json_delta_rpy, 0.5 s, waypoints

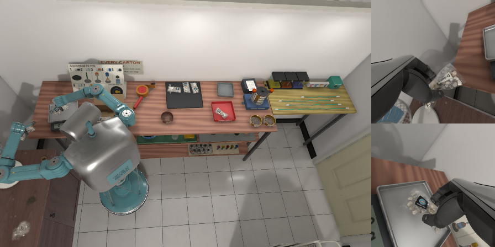R 613 6 114, 0 0 -100, 100 -3 0, 25, tips 15 24 124, 21 63 125, 4 65 125. L 538 290 189, -1 -1 -100, -98 -19 1, 19, tips 15 -26 125, 21 -60 125, 4 -60 126. Base. Camera -669 134 1734, 29 -40 -87, -70 -70 10

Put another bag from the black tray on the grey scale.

{"right": {"position": {"x": -0.4, "y": -0.7, "z": -59.6}, "rotation": {"roll": 0.1, "pitch": -0.1, "yaw": 0.0}, "grip": 0.11, "thumb": {"thumb_x": 0.8, "thumb_y": 4.9, "thumb_z": -1.1}, "index": {"index_x": -0.2, "index_y": -2.7, "index_z": -1.3}, "middle": {"middle_x": 0.0, "middle_y": -1.4, "middle_z": -0.2}}, "left": {"position": {"x": 97.5, "y": 8.5, "z": -47.3}, "rotation": {"roll": 0.0, "pitch": -0.5, "yaw": 18.7}, "grip": 0.04, "thumb": {"thumb_x": 0.1, "thumb_y": -8.3, "thumb_z": -1.8}, "index": {"index_x": -0.3, "index_y": 5.5, "index_z": -1.7}, "middle": {"middle_x": 0.1, "middle_y": 3.1, "middle_z": -1.1}}}
